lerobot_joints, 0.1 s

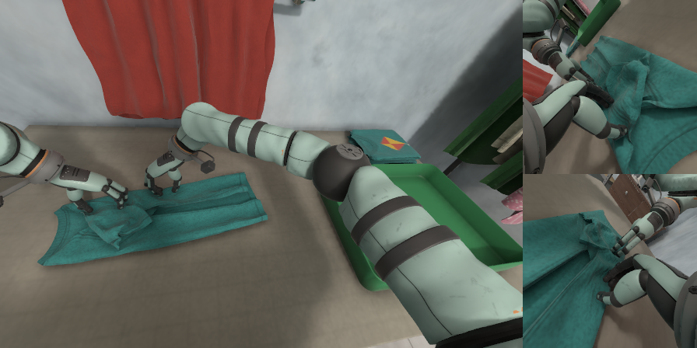R joints 103 32 -76 57 135 -68 -33, 657 27 737, 0 0 -100, 2 100 0, 19, tips 12 24 104, 18 56 105, 4 56 105. L joints 82 52 -47 73 131 -90 -33, 638 157 737, -1 -1 -100, 1 100 -1, 46, tips 13 -10 104, 18 -68 106, 3 -68 105. Torso joints 76. Base. Head -21 24. Camera 280 -32 1160, 63 -32 -70, -32 -94 13
{"right_j1.pos": 103.3, "right_j2.pos": 32.1, "right_j3.pos": -75.8, "right_j4.pos": 57.1, "right_j5.pos": 134.6, "right_j6.pos": -67.9, "right_j7.pos": -32.9, "right_grip.pos": 24, "right_thumb_x.pos": 12.4, "right_thumb_y.pos": 23.9, "right_thumb_z.pos": 104.4, "right_index_x.pos": 17.6, "right_index_y.pos": 55.6, "right_index_z.pos": 105.2, "right_middle_x.pos": 3.8, "right_middle_y.pos": 56.2, "right_middle_z.pos": 105.1, "left_j1.pos": 81.6, "left_j2.pos": 52.3, "left_j3.pos": -47.2, "left_j4.pos": 73.2, "left_j5.pos": 130.9, "left_j6.pos": -90.0, "left_j7.pos": -32.5, "left_grip.pos": 57, "left_thumb_x.pos": 12.8, "left_thumb_y.pos": -10.0, "left_thumb_z.pos": 104.2, "left_index_x.pos": 17.7, "left_index_y.pos": -68.3, "left_index_z.pos": 105.8, "left_middle_x.pos": 3.4, "left_middle_y.pos": -68.3, "left_middle_z.pos": 105.5, "t1.pos": 75.7, "forward.pos": 0.0, "left.pos": 0.0, "turn_left.pos": 0.0, "pan.pos": -20.6, "tilt.pos": 24.2}

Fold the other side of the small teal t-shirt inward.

{"right_j1.pos": 103.3, "right_j2.pos": 32.0, "right_j3.pos": -75.7, "right_j4.pos": 56.9, "right_j5.pos": 134.6, "right_j6.pos": -68.0, "right_j7.pos": -33.0, "right_grip.pos": 24, "right_thumb_x.pos": 12.1, "right_thumb_y.pos": 23.6, "right_thumb_z.pos": 104.5, "right_index_x.pos": 17.7, "right_index_y.pos": 56.0, "right_index_z.pos": 104.6, "right_middle_x.pos": 3.8, "right_middle_y.pos": 56.1, "right_middle_z.pos": 105.1, "left_j1.pos": 82.4, "left_j2.pos": 51.1, "left_j3.pos": -47.4, "left_j4.pos": 70.6, "left_j5.pos": 130.6, "left_j6.pos": -90.6, "left_j7.pos": -33.3, "left_grip.pos": 58, "left_thumb_x.pos": 12.8, "left_thumb_y.pos": -10.4, "left_thumb_z.pos": 104.2, "left_index_x.pos": 17.2, "left_index_y.pos": -67.7, "left_index_z.pos": 105.8, "left_middle_x.pos": 3.5, "left_middle_y.pos": -68.8, "left_middle_z.pos": 105.2, "t1.pos": 75.5, "forward.pos": 0.3, "left.pos": 0.1, "turn_left.pos": 0.0, "pan.pos": -20.6, "tilt.pos": 24.2}
